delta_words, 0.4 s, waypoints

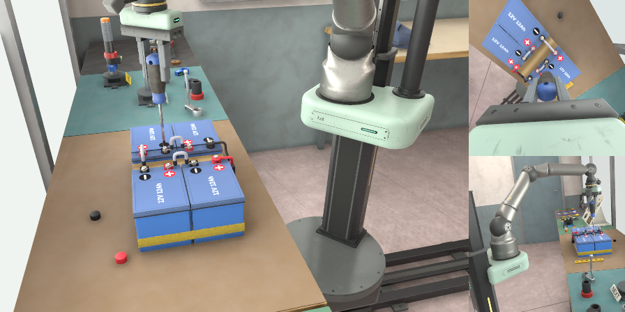R -156 260 787, -1 100 1, -90 -1 44, 31. Camera 1312, 0 50 87, 100 1 0

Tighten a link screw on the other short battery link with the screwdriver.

R right 2 near 1 ccw 54 close 30
